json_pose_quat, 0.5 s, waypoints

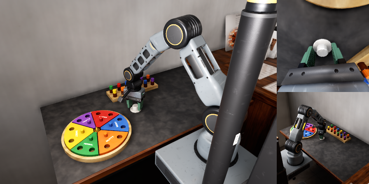R 482 115 25, 0 0 -100, 82 57 0, 49. Base. Camera -251 493 621, 74 -41 -53, -50 -87 -3
{"arm": {"position": [0.482, 0.115, 0.025], "rotation": [0.002, -0.465, -0.885, 0.002], "gripper": 0.049}, "base": [0.000, 0.000, 0.000]}

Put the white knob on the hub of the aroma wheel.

{"arm": {"position": [0.482, 0.115, 0.020], "rotation": [-0.002, -0.464, -0.886, -0.003], "gripper": 0.001}}
